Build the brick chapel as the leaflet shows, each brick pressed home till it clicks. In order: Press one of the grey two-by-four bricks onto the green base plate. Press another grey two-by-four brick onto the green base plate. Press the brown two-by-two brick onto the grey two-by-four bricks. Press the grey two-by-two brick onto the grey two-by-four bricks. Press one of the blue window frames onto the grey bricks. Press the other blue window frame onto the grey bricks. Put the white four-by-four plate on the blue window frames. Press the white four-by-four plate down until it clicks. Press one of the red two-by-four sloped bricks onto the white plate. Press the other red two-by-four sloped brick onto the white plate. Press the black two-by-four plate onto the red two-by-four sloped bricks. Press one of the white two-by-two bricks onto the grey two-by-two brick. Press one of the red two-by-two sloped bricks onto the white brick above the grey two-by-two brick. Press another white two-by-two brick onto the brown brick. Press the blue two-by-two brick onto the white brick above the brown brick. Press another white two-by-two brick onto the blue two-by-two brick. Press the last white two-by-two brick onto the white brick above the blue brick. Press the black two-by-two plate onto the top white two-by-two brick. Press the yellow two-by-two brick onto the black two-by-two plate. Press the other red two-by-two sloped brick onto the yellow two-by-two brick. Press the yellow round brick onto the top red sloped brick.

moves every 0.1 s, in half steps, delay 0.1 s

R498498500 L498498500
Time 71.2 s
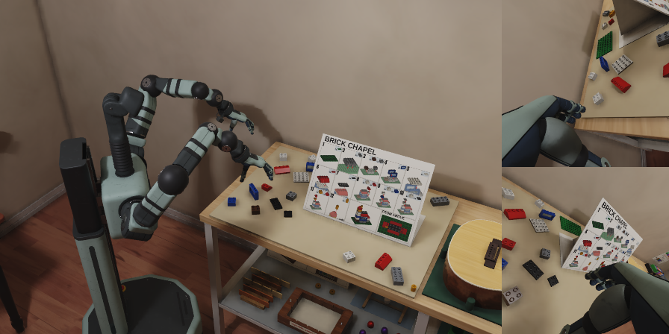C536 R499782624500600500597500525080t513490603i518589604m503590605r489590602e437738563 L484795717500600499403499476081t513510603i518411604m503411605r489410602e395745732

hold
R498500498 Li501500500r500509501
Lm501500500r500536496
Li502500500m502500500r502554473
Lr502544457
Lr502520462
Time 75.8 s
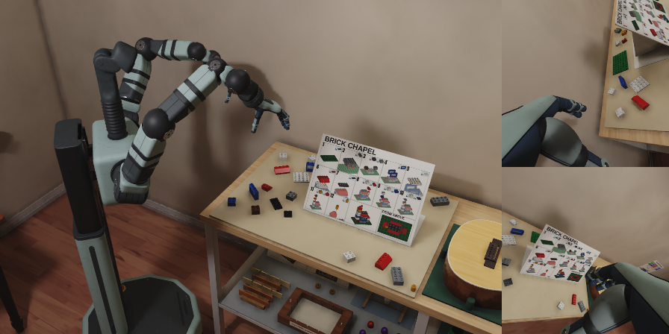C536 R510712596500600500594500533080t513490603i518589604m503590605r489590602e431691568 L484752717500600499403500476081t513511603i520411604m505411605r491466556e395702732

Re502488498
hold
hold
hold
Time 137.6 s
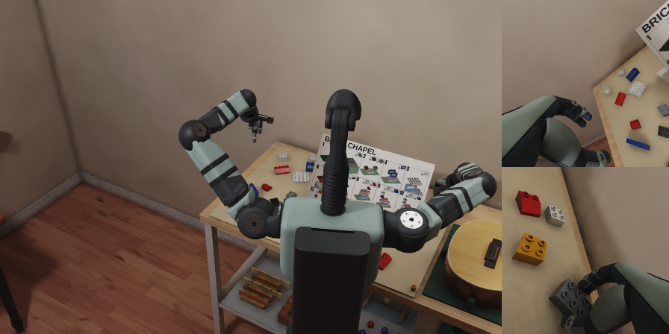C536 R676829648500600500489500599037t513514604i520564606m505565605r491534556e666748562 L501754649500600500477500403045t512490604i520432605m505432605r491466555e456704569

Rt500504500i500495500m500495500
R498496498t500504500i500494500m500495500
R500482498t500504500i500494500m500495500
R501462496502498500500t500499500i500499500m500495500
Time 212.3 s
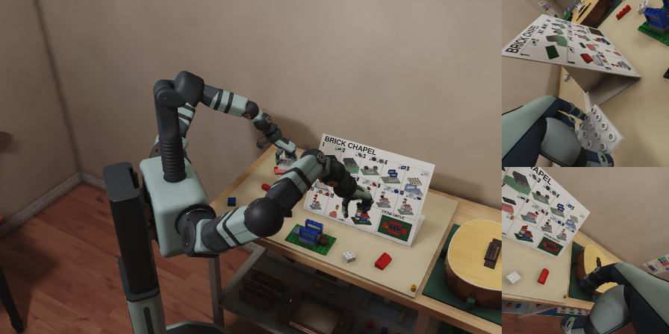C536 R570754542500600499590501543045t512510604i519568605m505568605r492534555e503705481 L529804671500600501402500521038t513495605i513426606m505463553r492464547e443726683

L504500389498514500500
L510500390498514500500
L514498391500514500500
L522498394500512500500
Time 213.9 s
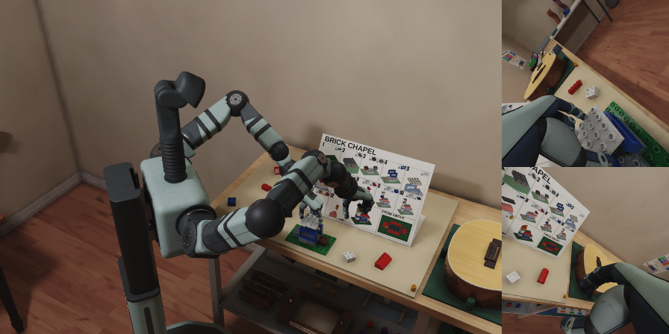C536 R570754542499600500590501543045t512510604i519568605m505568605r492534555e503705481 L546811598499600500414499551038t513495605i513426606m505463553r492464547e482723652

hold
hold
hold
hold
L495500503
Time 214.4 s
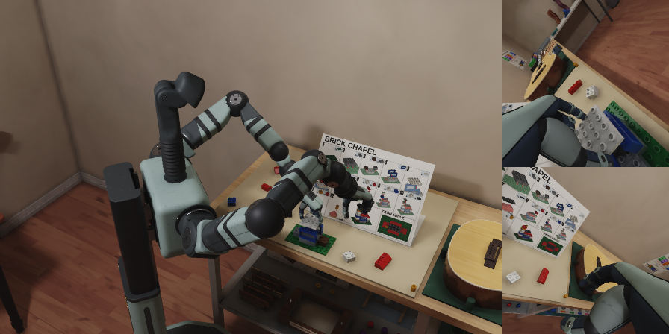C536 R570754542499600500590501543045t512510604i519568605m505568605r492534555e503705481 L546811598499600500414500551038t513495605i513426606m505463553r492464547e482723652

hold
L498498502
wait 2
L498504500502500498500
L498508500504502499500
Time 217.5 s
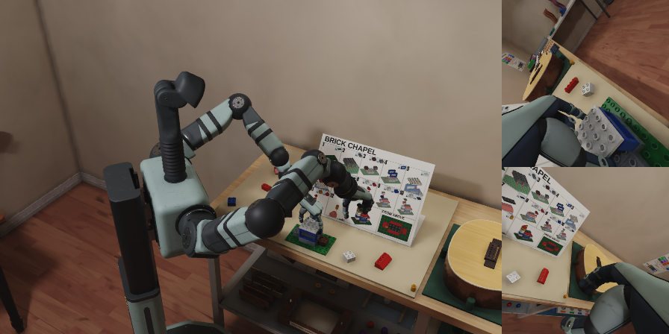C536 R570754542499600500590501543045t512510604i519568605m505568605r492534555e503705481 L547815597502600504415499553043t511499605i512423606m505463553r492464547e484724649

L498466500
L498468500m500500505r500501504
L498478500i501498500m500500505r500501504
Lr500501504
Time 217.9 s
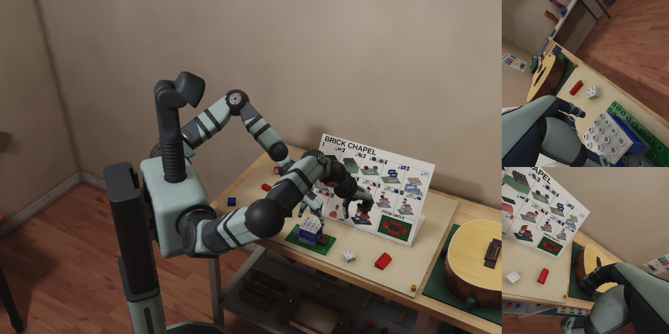C536 R570754542499600500590501543045t512510604i519568605m505568605r492534555e503705481 L547808597502600504415499552053t512505605i512417605m505463558r492465551e482720649

Lm500500503
hold
Li500499500r500500501
Lt515491501i501496499m500500505r500500502
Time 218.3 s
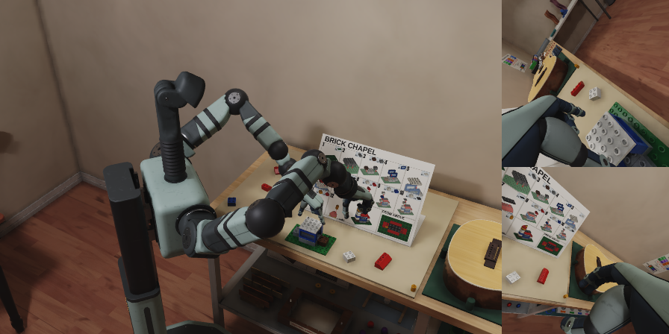C536 R570754542499600500590501543045t512510604i519568605m505568605r492534555e503705481 L547808597502600504415499552053t512505605i513416605m505463562r492466555e482720649

Lt540469496i504480491m499491526r500501513
Lt549446481i507472484m497456543r497479540
Lt531431465i508470479m498419525r494436540
Lt498435462i506483485m500418496r494418515
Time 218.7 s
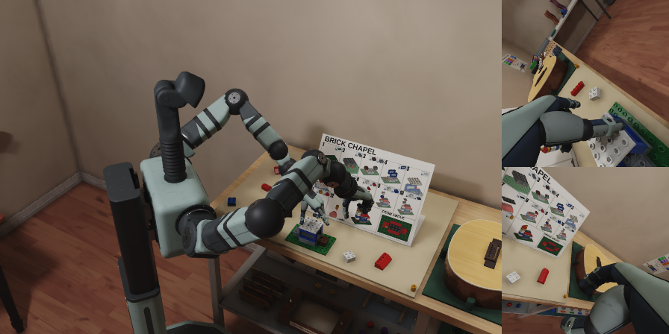C536 R570754542499600500590501543045t512510604i519568605m505568605r492534555e503705481 L547808597502600504415499552037t564456589i519390592m503423607r489446596e482720649

Lt483457474r496432486
Lt487483490m501490493r500475488
Lt494498501i498503503m500506504r500495495
Lt496511508i493528518m499537516r501521512
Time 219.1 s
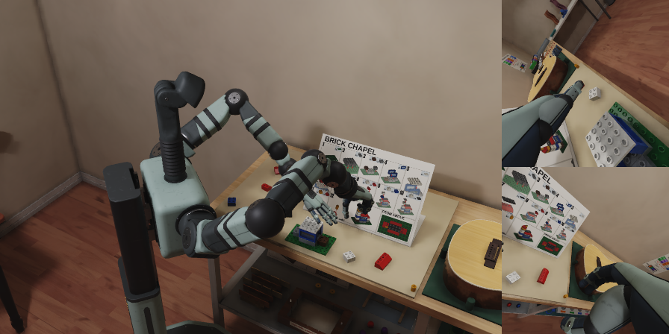C536 R570754542499600500590501543045t512510604i519568605m505568605r492534555e503705481 L547808597502600504415499553022t551416565i521384587m504379593r486384588e482720649

Lt489523510i493557521m500572500r503557509
Lt480533506i496565513m501575469r505577481
Lt474536496i499549501m502548461r505559460
Lt481525493i500524497r503525460
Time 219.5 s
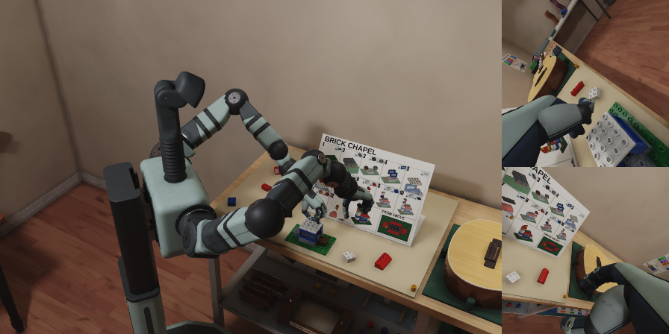C536 R570754542499600500590501543045t512510604i519568605m505568605r492534555e503705481 L547808597502600504415499552000t531447573i514450607m504461574r491462577e482720649

Lt488515495r501504480
Lt495505499m500501495
L498500502t499502499i500503499m500500496r500500497
L499508504t499501499
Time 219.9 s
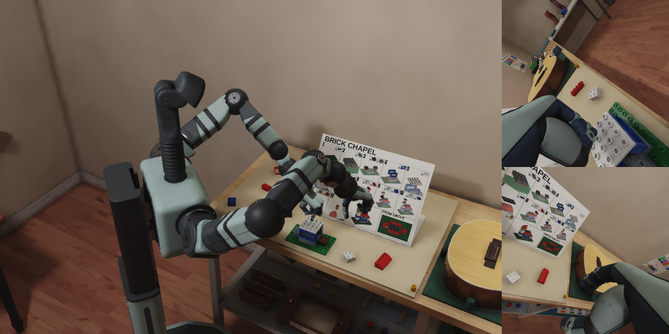C536 R570754542499600500590501543045t512510604i519568605m505568605r492534555e503705481 L547808597502600504415499553000t520462568i514459605m505464564r492466556e482720649

L501516506t499501499r500500499
L501522504t498501500
L502524502
L500518502
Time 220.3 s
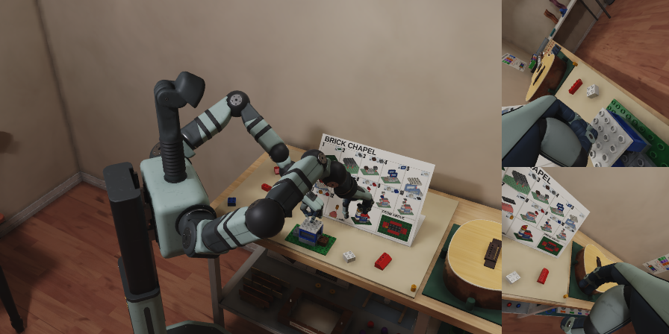C536 R570754542499600500590501543045t512510604i519568605m505568605r492534555e503705481 L547812598501600504415499553000t519463567i515461604m505463563r492466555e483722649

L497512504
L495512503
L493516503502500500500e505516505
L493522505
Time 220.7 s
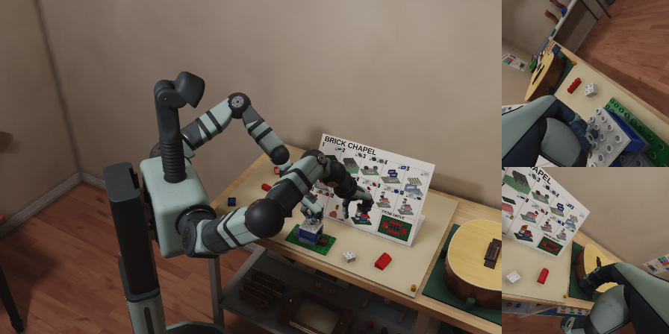C536 R570754542500600500590501543045t512510604i519568605m505568605r492534555e503705481 L548814598503600504415500552000t518463568i515462604m505463563r492466555e484724649

L491528507
L491532509
L488536510
Li499495502
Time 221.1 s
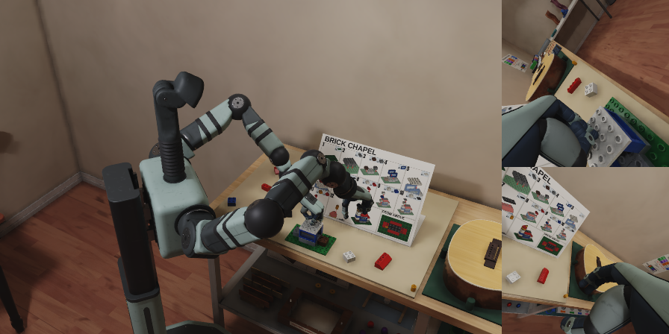C536 R570754541500600500590501543045t512510604i519568605m505568605r492534555e503705481 L548815598504600504415501552000t518464568i515463603m505463563r492466555e485726650

Li499494502
Li499494502
hold
L487528508i499493502
L489498506
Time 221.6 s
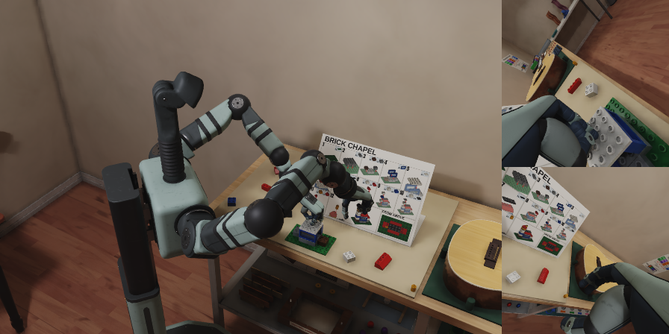C536 R570754542500600500591501543045t512510604i519568605m505568605r492534555e504705481 L548815598504600504415501552000t518463568i515463603m505463563r492466555e485726650

L493464503i499493502
L500438498
L496434497i500501500
L494460499
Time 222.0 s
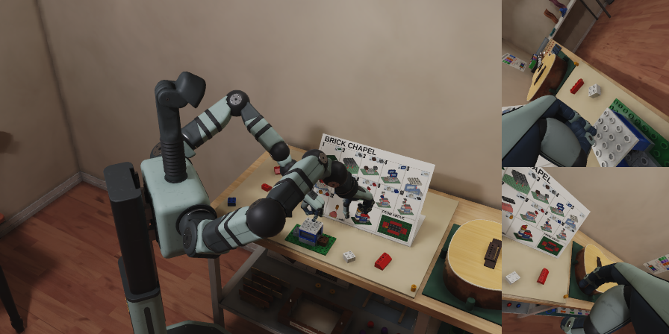C536 R571754542499600499590501543045t512510604i519568605m505568605r492534555e503705481 L548806598502600505415499552000t518463568i514456606m505463563r492466555e481718649

L496486499i500504499
hold
hold
Li500501500
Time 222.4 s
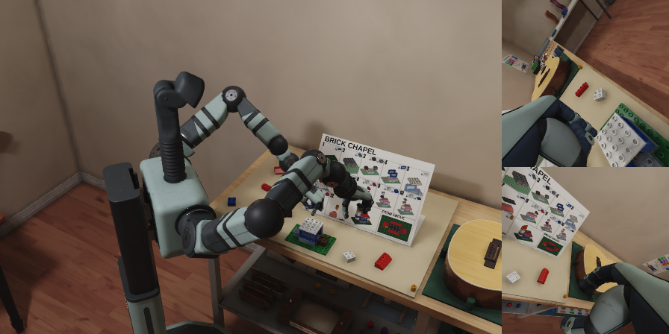C536 R570754542499600500590501543045t512510604i519568605m505568605r492534555e503705481 L548803598502600505415499553000t518463568i514459605m505463563r492466555e480717649

hold
hold
L496498499
hold
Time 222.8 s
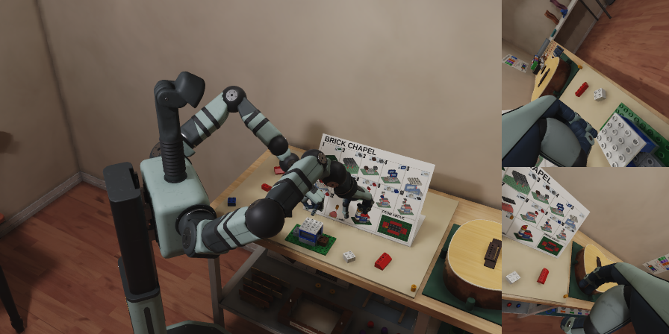C536 R570754542499600500590501543045t512510604i519568605m505568605r492534555e503705481 L547803598502600505415499553000t518463568i514460605m505463563r492466555e480717649

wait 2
Lt500499502i500497501
Lt499501514i499485503m500499509
Lt497516532i501471504m499488529
Lt496536534i502460500m499463540
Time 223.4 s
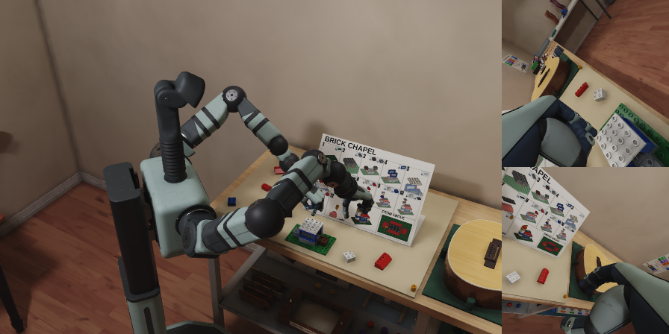C536 R570754542499600500590501543045t512510604i519568605m505568605r492534555e503705481 L547803598502600505415499553000t517463576i514451607m505463568r492466555e480717649

Lt496544521i504466497m500452531
Li505479496m501460514
Lt499517498m501478501
hold
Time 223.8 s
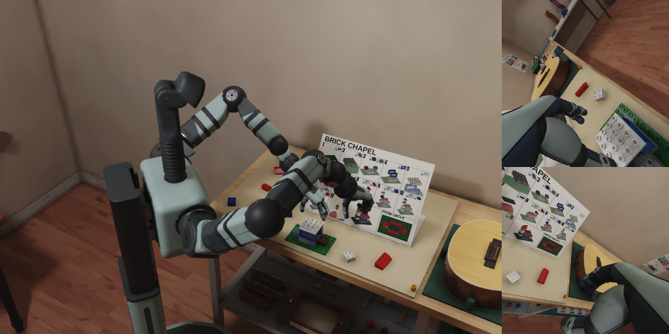C536 R570754542499600500590501543045t512510604i519568605m505568605r492534555e503705481 L547803598502600505415499553079t513506605i518413605m505416606r492466555e480717649

Lt500503499
L490500511498498500500t500497501i500504501m500503500
L475502529498494500500t500493502i500502501m500502501
L458504550500488500500t500485503i500505502m500507501r500500498
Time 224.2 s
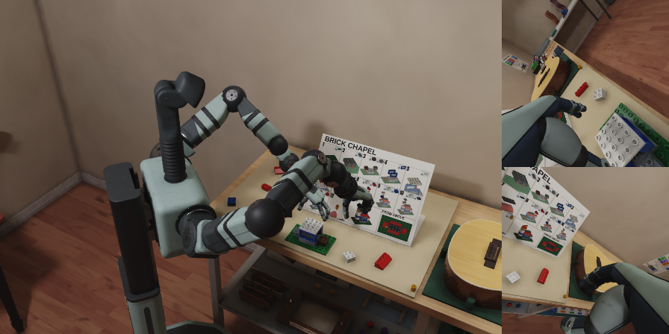C536 R571754542499600500590501543045t512510604i519568605m505568605r492534555e503705481 L546803599502600505414499552081t513508604i519414605m505412605r492466555e478717652

L443506568500484500500t500499500i500502500m500502500r500500501e457500556
L438508578498482500500t500497501i500504501m500502500r500499500
L435510581498482500500t500491501i500505501m500505500r500499498
L439508582498482500500t500504499i501497499m501500500r500500501
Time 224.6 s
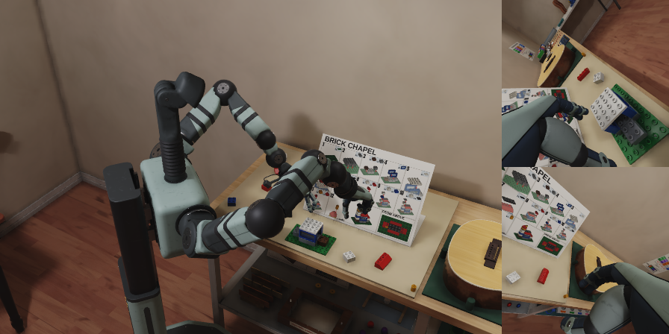C536 R570754542499600500590501543045t512510604i519568605m505568605r492534555e503705481 L534805615501600504409500540071t513501606i519420607m505416606r492466555e467717665

L445510583498482502500r500501501
L450510588500482502500
L456510592500482502500
L462510593500482500500
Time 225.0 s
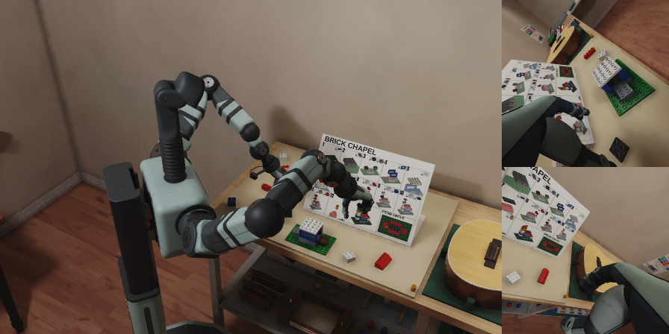C536 R570754542499600500590501543045t512510604i519568605m505568605r492534555e503705481 L523807633501600503404500528074t513505605i520420607m506416606r492466556e451720677

L467510596500482500500e429534544
L476510595498482500500e434538537
L482510596498482502500e443534528
L487508597500482502500
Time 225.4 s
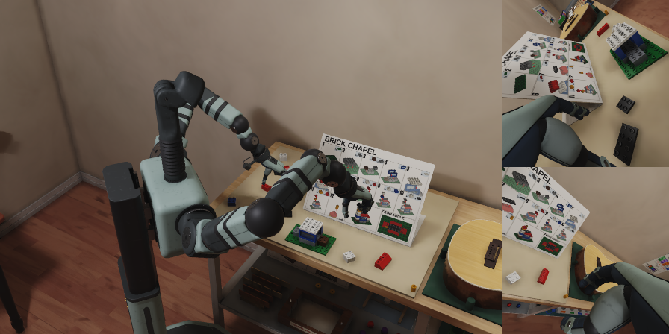C536 R570754542499600500590501543045t512510604i519568605m505568605r492534555e503705481 L517809655500600501401500514075t513506605i520420607m506416606r492466556e435728685

L495508598500480500500
L502510597500480500500
L508510598500482500500
L513508599500482500500
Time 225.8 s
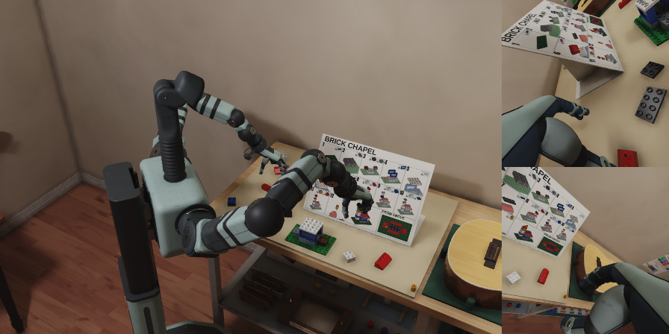C536 R570754542499600500590501543045t512510604i519568605m505568605r492534555e503705481 L516812677500600501400500499076t513506605i520419607m506416606r492466556e430732687

L518508598500482500500
L520510596500482500500
L522512594500480498500
L517516573500484498500
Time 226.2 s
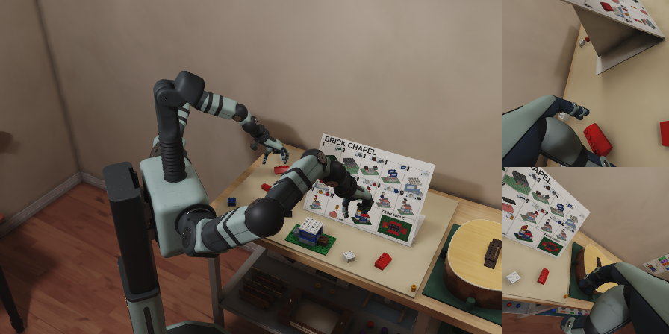C536 R570754542500600500590501543045t512510604i519568605m505568605r492534555e503705481 L520814696499600500401499487076t513506605i520419607m506416606r492466556e433733687

L507520535
L500518510
hold
hold
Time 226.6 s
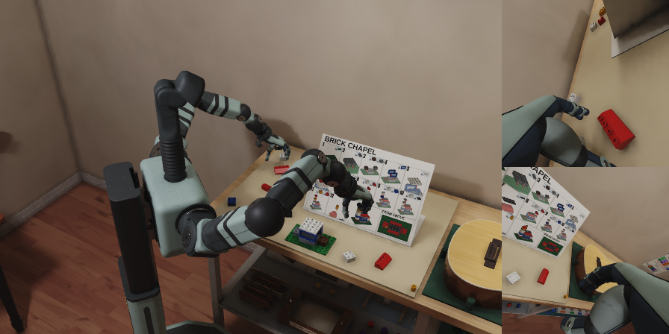C536 R570754542500600499590501543045t512510604i519568605m505568605r492534555e503705481 L522818707500600499402500480076t513506604i520419607m506416606r492466556e438736687

hold
hold
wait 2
L500498498
hold
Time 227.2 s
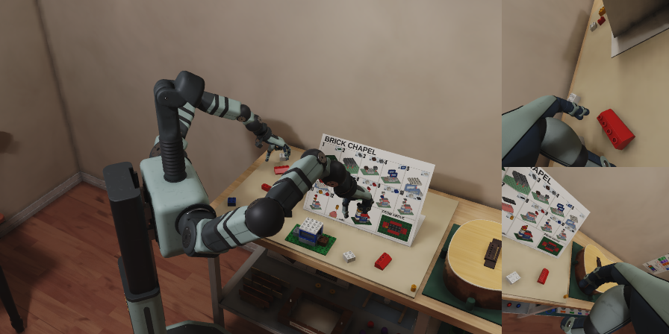C536 R570754542499600499590501543045t512510604i519568605m505568605r492534555e503705481 L523818707500600500402500480076t513506604i520419607m506416606r492466556e438736687

hold
L498498498
hold
L499500496
L505506493
L514514490500502500500
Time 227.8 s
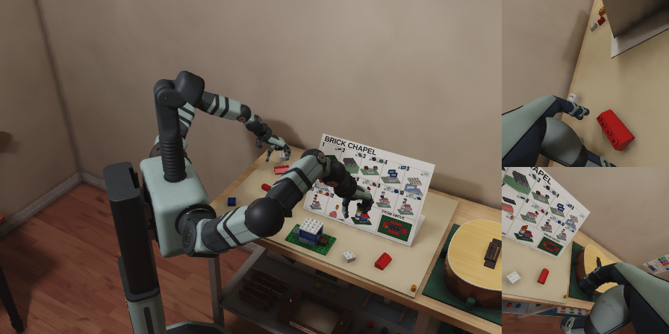C536 R570754542500600499590501543045t512510604i519568605m505568605r492534555e503705481 L523819706500600500402500480076t513506604i520419607m506416606r492466556e439736687

L518524485500506500500
L521532483500506500500
L514534488
L505530493
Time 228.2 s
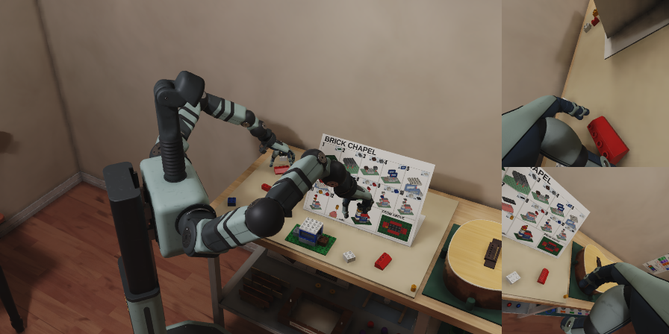C536 R570754542499600499591501543045t512510604i519568605m505568605r492534555e503705481 L528826703500600499401500484076t513506604i520419607m506416606r492466556e445739686

L498522498
L498516500e504520503
L498508500e500514502
Le504502499
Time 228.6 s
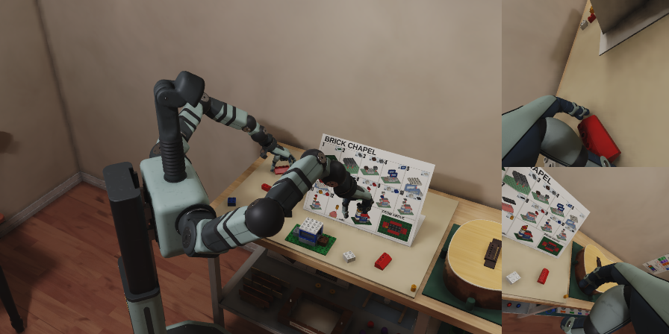C536 R570754542499600499591501543045t512510604i519568605m505568605r492534555e503705481 L528830703500600499401500483076t513506604i520419607m506416606r492466556e446742687

L498498498
hold
Lt500498500i500495498m500501499
L498498498502502500500t500495500i500498499m500504500
Lt500495500i500498499m500504500
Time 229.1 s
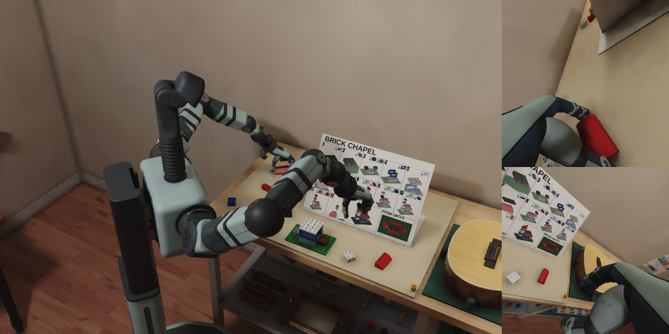C536 R570754542499600499590501543045t512510604i519568605m505568605r492534555e503705481 L528830703500600500401500484074t513505605i520419607m506417605r492466556e446741687

Lt500496500i500498499m500505500
Lt500496500i500497498m500505500
Lt500496500i500497498m500505500
L498496500t500496500i500493498m500505500
